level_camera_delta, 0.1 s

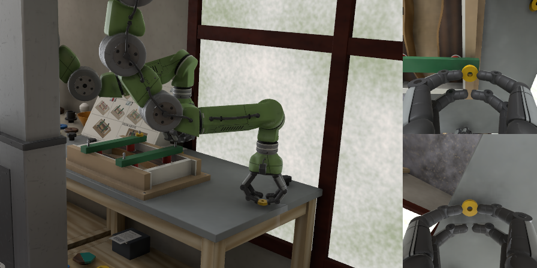R 199 546 1414, 0 100 0, -98 0 22, 22, tips 18 -19 130, 18 19 130, -18 11 127, -18 -11 127. L -48 446 1661, 0 100 0, 68 0 73, 21, tips 18 18 131, 18 -19 130, -18 -10 127, -18 10 127. Base. Camera 1333, 1 24 97, 100 -4 0

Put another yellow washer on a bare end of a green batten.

R491476504500496500486t500506498i500491496m500500500r500500500 L499510500500500500485t500495498i500508497m500500500r500500500 B500500500
